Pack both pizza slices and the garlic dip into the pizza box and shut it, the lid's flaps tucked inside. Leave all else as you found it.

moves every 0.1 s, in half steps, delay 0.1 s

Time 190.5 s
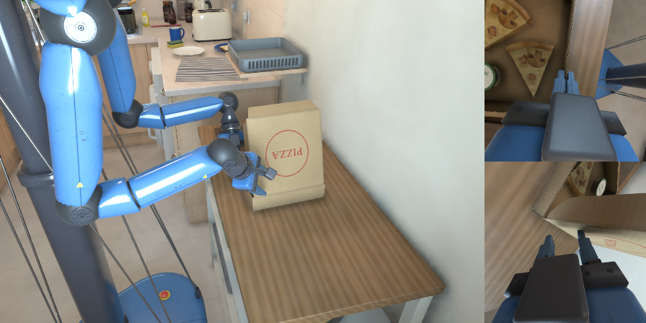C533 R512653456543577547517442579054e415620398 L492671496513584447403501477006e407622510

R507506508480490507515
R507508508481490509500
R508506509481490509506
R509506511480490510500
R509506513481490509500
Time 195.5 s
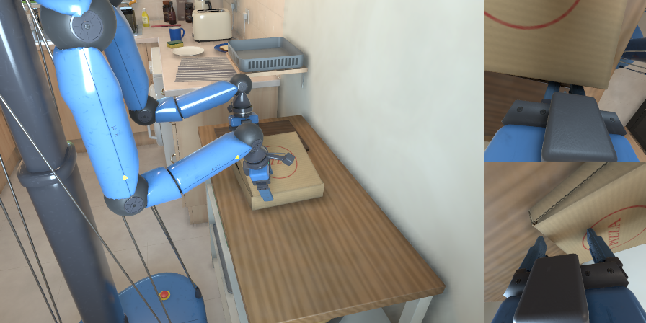C533 R516664467526591533504465593082e433622406 L499665518507597477404500472022e419621513

R500522500 L501500504494500500500
R500522500 L499498508
R502522499 L499496511
R502522499 L497494518
R501512502 L493490528
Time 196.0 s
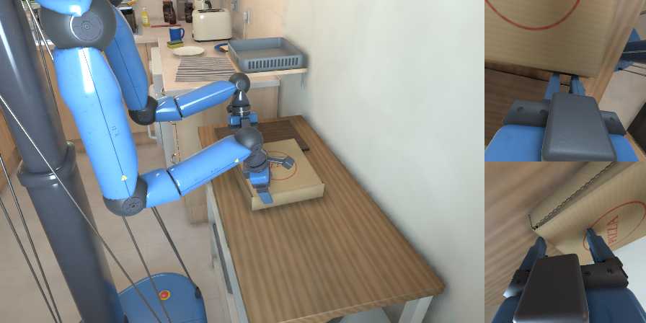C533 R516667467526591533504465593082e433622406 L499665521507596474404500473022e419621514

R501508502 L488484537
R500508500 L486478544
R500508500 L487474543
R500510500 L491476535
L496486520500500500500
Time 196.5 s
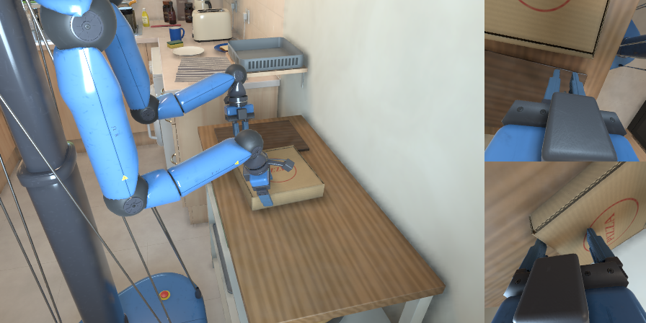C533 R516669467526591533504465594082e433622406 L496659531507596474404500472022e420620516

L498496507
hold
hold
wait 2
L503500500
hold
